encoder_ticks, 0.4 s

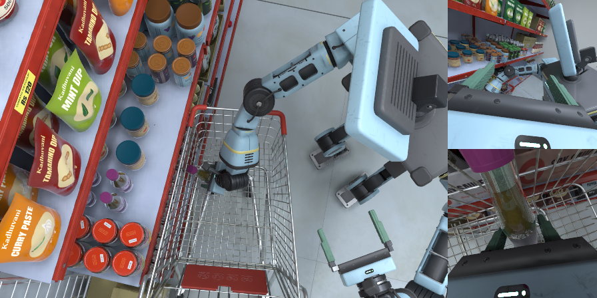R joints 102 12 -124 56 -122 61 116, 620 -239 541, 30 -44 -85, -74 -67 8, 61. L joints 102 33 -19 96 -47 81 -23, 460 141 1220, -23 -97 -7, -97 22 11, 110. Torso joints 321. Camera 737 68 2257, -13 -21 -97, -85 53 0
3213,2186,636,2680,657,2747,3372,61,3208,2427,1835,3140,1516,2965,1786,110,321

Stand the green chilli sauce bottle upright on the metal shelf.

3205,2182,639,2664,658,2738,3367,36,3208,2426,1835,3139,1516,2966,1785,110,321
